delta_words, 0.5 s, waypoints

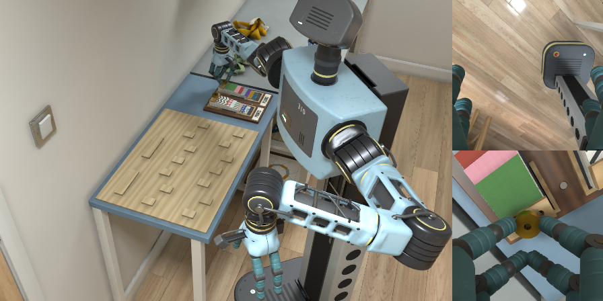R 1 1226 1805, -1 100 0, -80 0 -60, 18, tips 18 -17 131, 19 17 131, -19 6 127, -19 -6 127. L 77 891 634, 0 100 0, -35 0 94, 112, tips 19 66 131, 19 -66 131, -19 -66 131, -19 66 131. Base. Camera 1288, 1 67 74, 100 -2 0

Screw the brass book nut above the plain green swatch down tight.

R right 21 cw 74 close 14t500516494i500477489m500489494r500511494 L right 0 tipaway 0 B500500500
